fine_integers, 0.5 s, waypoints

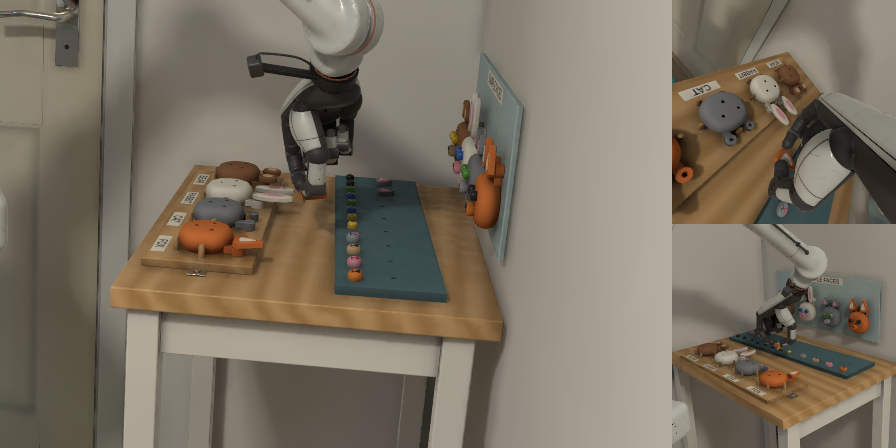R 595 -131 50, 8 -5 -100, 15 99 -4, 10, tips 24 44 154, 25 87 156, 9 63 92, -14 60 81, -31 58 74. Base. Camera 6 -1567 460, 39 88 -28, 92 -38 8
59506,-13066,4999,2205,30529,-722,989,2423,4390,15447,2547,8690,15595,924,6328,9170,-1392,6017,8101,-3103,5845,7399,0,0,0

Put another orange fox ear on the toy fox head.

49990,-18534,4414,2082,30748,-1043,0,2465,4762,15308,2585,8436,15506,925,6299,9189,-1405,6044,8070,-3056,5844,7395,49,-53,-1
